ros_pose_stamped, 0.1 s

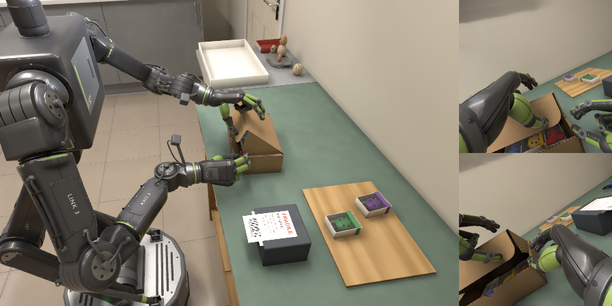R 478 -99 924, 73 63 -26, 68 -69 24, 16, tips 16 31 124, 24 62 125, 6 62 125, -10 40 66, -21 39 60. L 514 -35 997, 51 -40 -77, -81 8 -58, 77, tips 15 0 124, 24 -92 125, 7 -91 125, -10 -40 66, -21 -39 59. Base. Camera 323 -775 1516, 14 76 -64, 98 -18 0
right_pose: {position: {x: 0.4778, y: -0.0994, z: 0.9239}, orientation: {x: -0.704, y: -0.367, z: -0.591, w: 0.141}}
right_gripper: {position: 0.0158}
right_thumb: {thumb_x: 0.0160, thumb_y: 0.0311, thumb_z: 0.1238}
right_index: {index_x: 0.0238, index_y: 0.0622, index_z: 0.1253}
right_middle: {middle_x: 0.0062, middle_y: 0.0618, middle_z: 0.1249}
right_ring: {ring_x: -0.0098, ring_y: 0.0402, ring_z: 0.0661}
right_little: {little_x: -0.0210, little_y: 0.0393, little_z: 0.0597}
left_pose: {position: {x: 0.5139, y: -0.0345, z: 0.9973}, orientation: {x: -0.589, y: 0.732, z: -0.334, w: 0.078}}
left_gripper: {position: 0.0771}
left_thumb: {thumb_x: 0.0149, thumb_y: 0.0004, thumb_z: 0.1238}
left_index: {index_x: 0.0240, index_y: -0.0920, index_z: 0.1255}
left_middle: {middle_x: 0.0065, middle_y: -0.0913, middle_z: 0.1250}
left_ring: {ring_x: -0.0103, ring_y: -0.0403, ring_z: 0.0659}
left_little: {little_x: -0.0214, little_y: -0.0393, little_z: 0.0593}
base: {forward: 0.0000, left: 0.0000, turn_left: 0.000}

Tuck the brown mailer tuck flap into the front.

right_pose: {position: {x: 0.4774, y: -0.0999, z: 0.9199}, orientation: {x: -0.706, y: -0.369, z: -0.588, w: 0.140}}
right_gripper: {position: 0.0219}
right_thumb: {thumb_x: 0.0080, thumb_y: 0.0244, thumb_z: 0.1247}
right_middle: {middle_x: 0.0062, middle_y: 0.0619, middle_z: 0.1249}
right_ring: {ring_x: -0.0098, ring_y: 0.0402, ring_z: 0.0653}
right_little: {little_x: -0.0216, little_y: 0.0392, little_z: 0.0596}
left_pose: {position: {x: 0.5131, y: -0.0346, z: 0.9787}, orientation: {x: -0.583, y: 0.730, z: -0.346, w: 0.089}}
left_gripper: {position: 0.0745}
left_thumb: {thumb_x: 0.0138, thumb_y: -0.0027, thumb_z: 0.1248}
left_index: {index_x: 0.0241, index_y: -0.0921, index_z: 0.1255}
left_middle: {middle_x: 0.0065, middle_y: -0.0915, middle_z: 0.1250}
left_ring: {ring_x: -0.0104, ring_y: -0.0401, ring_z: 0.0663}
left_little: {little_x: -0.0210, little_y: -0.0394, little_z: 0.0591}
